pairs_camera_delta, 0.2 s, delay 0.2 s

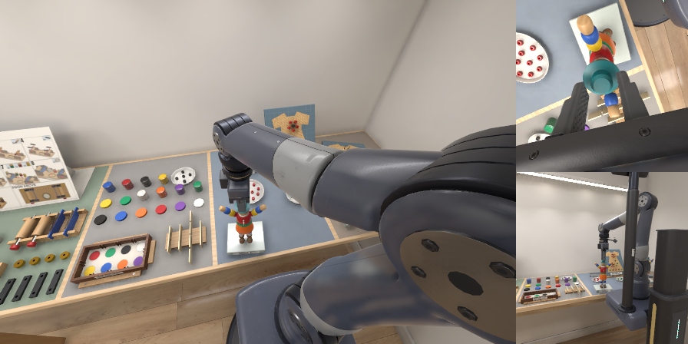R -44 80 544, 0 67 74, 4 74 -67, 34. Base. Camera 700, 0 -67 -74

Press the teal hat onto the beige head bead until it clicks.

position x=+7 y=-42 z=-47 grip=+26 | base forward=+0 left=+0 turn_left=+0.0
